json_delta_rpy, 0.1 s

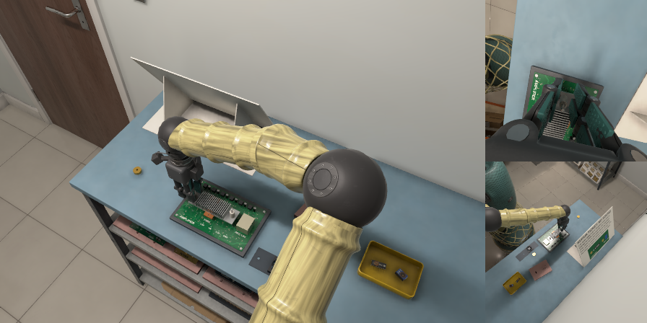R 698 -3 64, 0 0 -100, 95 -30 0, 23. Base. Camera 129 -306 997, 59 15 -79, 22 -98 -3

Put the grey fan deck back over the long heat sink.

{"arm": {"position": {"x": -0.3, "y": -0.7, "z": 10.9}}}
